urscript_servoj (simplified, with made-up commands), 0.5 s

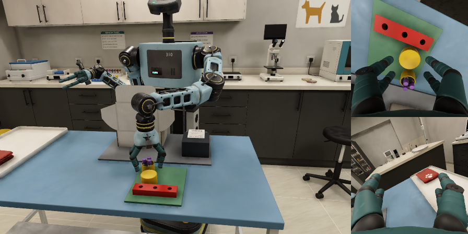R joints -21 -5 82 138 -83 73 -116, 292 -479 300, 100 0 -7, -3 -92 -38, 112, tips 19 -66 131, 19 66 131, -19 66 131, -19 -66 131. L joints 69 20 -69 58 66 -90 160, 588 152 88, 0 0 -100, 58 -81 0, 63, tips 19 39 131, 19 -39 131, -19 -39 131, -19 40 131. Torso joints 741. Base. Camera 1207 529 514, -87 -37 -33, -39 92 -2
right: servoj([-0.3719, -0.0841, 1.4358, 2.4139, -1.4442, 1.2781, -2.0284])
right: rq_move(0)
right: set_thumb([0.019, -0.066, 0.131])
right: set_index([0.019, 0.066, 0.131])
right: set_middle([-0.019, 0.066, 0.131])
right: set_ring([-0.019, -0.066, 0.131])
left: servoj([1.1961, 0.3418, -1.2056, 1.0118, 1.1483, -1.5731, 2.7996])
left: rq_move(112)
left: set_thumb([0.019, 0.039, 0.131])
left: set_index([0.019, -0.039, 0.131])
left: set_middle([-0.019, -0.039, 0.131])
left: set_ring([-0.019, 0.040, 0.131])
set_torso([0.741])
set_base([0.000, 0.000, 0.0000])

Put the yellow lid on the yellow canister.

left: servoj([1.1661, 0.3209, -1.2140, 0.9669, 1.1301, -1.5278, 2.7810])
left: rq_move(110)
left: set_index([0.019, -0.040, 0.131])
left: set_middle([-0.019, -0.040, 0.131])
